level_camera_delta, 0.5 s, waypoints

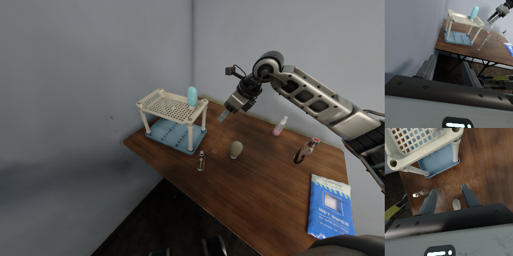R 125 301 391, -31 92 25, 63 0 78, 55. L -492 244 111, 56 38 74, 80 0 -60, 60. Base. Head -11 43. Camera 505, 0 69 73, 100 0 0

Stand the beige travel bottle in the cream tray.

R570583447499491500500 B500500500 E501500
